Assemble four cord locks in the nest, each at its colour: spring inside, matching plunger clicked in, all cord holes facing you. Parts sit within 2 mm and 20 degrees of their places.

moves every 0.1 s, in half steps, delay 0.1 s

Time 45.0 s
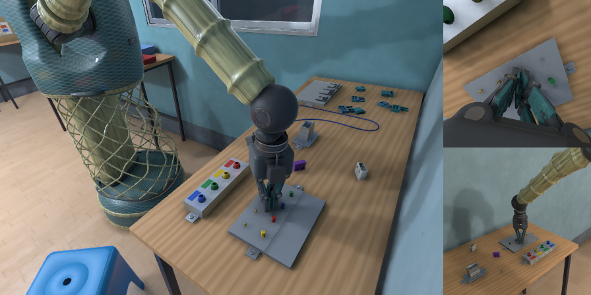C535 R517607350499600499599501514004e441477412

R483458516500484500500
R471464525500480500500
R462472535501476502500
R451484544501474502500
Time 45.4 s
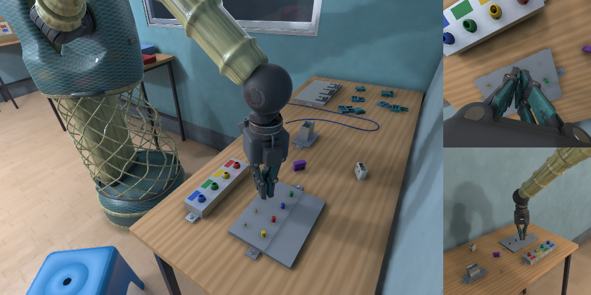C535 R513598353500600499597501523004e436468412

R442492549501474502500
R442498549503474501500
R449502544503476501500
R460506535500478500500
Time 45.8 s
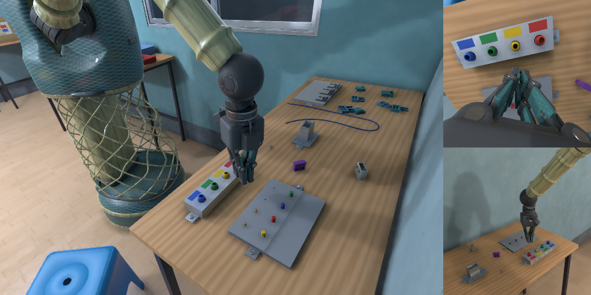C535 R502596363499600499591501542004e429456413

R472508526500482500500
R485510517501490502500
R494508507
R499506503500498500500
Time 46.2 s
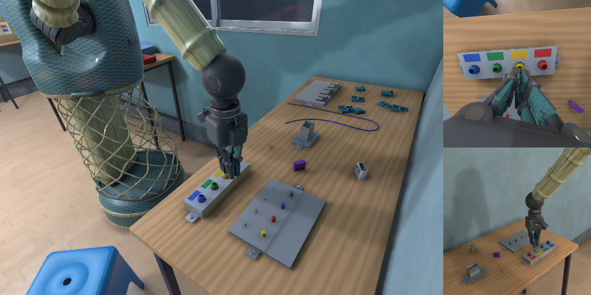C535 R495598369499600500584501553004e425452413

hold
hold
R499504503
R499510503
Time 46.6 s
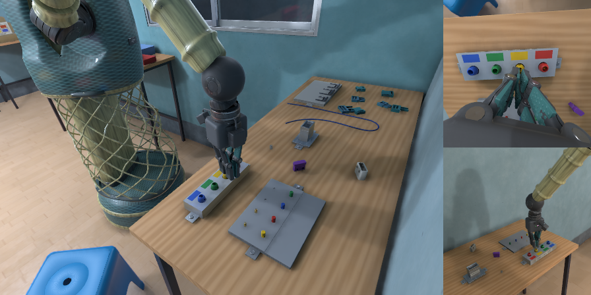C535 R495599369499600500584501554004e425453412

R500510500
R500506500
hold
hold
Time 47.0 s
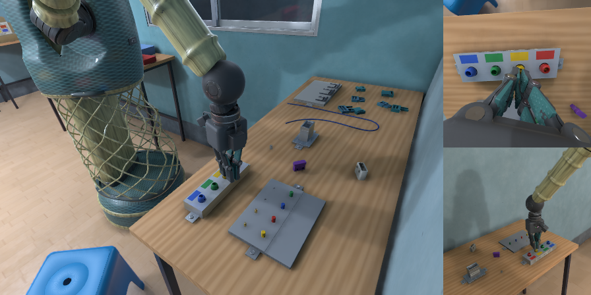C535 R495601369499600500584501554004e426454412

hold
R500500500500500500510
R500500500500500500509
hold
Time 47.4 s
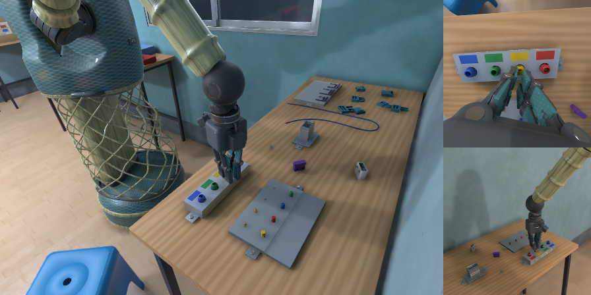C535 R495601369499600500584501554016e426454412

hold
hold
hold
hold
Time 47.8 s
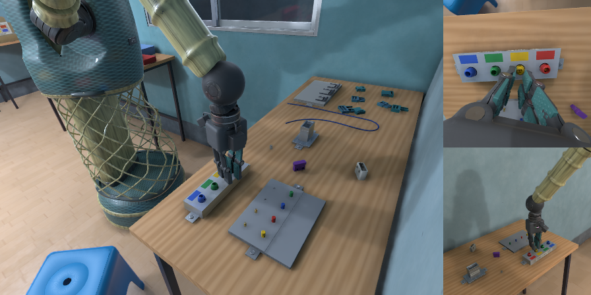C535 R495601369499600500584501554015e426454412

hold
hold
R499482503
R500468500500502500500
R505466491500508500500
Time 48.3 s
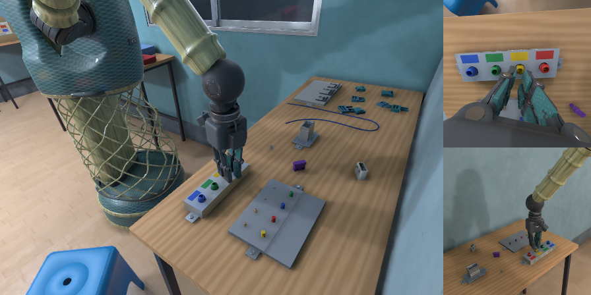C535 R495599369499600500584501554015e425453412

R510476481500516500500
R518486465500520500500
R527492450500524500500
R535496436500526500500
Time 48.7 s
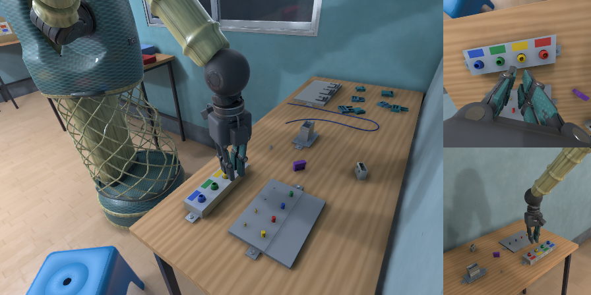C535 R498594363499600500590501543015e425453413

R539500430500526500500e522552480
R539508430498526501500e524558480
R534516435498526501500e528562484
R525524449499522498500
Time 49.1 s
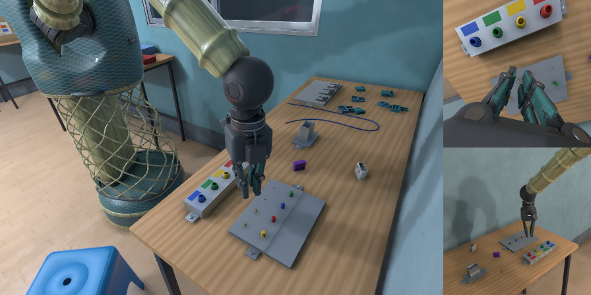C535 R506595348498600500597501524015e430463409

R518532465499518498500
R510536481497510499500
R506536493498504501500
R502520499
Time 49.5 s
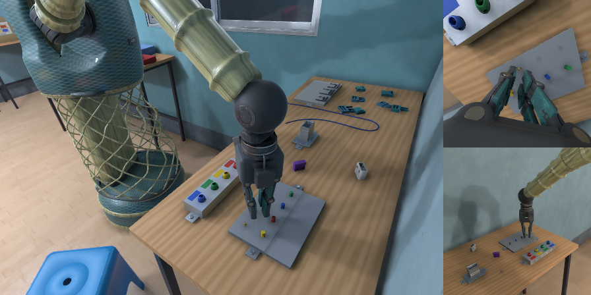C535 R509603341499600500599501514015e435475407

R501504502499500498500
hold
R499498503
hold
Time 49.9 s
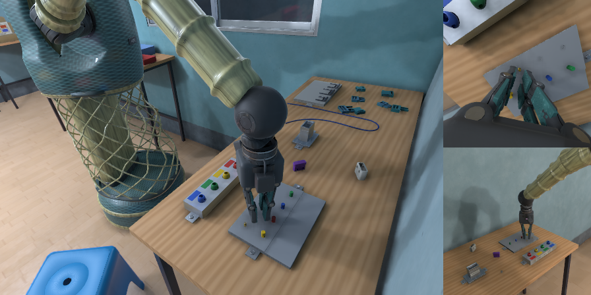C535 R510604341499600500599501513015e436477406

R498506501
R498512501
R500514500
R501512502
